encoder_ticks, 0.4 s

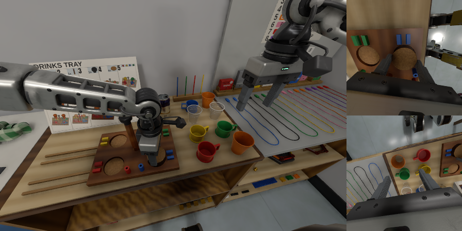R joints 107 71 -82 119 -73 109 -129, 345 -300 242, 0 -1 -100, 0 100 -1, 76. L joints 101 11 -110 103 -83 70 -18, 368 -11 63, 0 0 -100, -96 29 0, 64. Torso joints 343. Base. Head -13 41. Camera 122 -18 444, 73 -16 -66, -22 -98 0
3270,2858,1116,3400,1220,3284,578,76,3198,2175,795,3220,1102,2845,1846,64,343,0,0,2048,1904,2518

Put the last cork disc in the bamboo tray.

3270,2858,1116,3400,1220,3284,578,76,3176,2173,777,3216,1076,2827,1849,54,343,0,0,2048,1904,2517
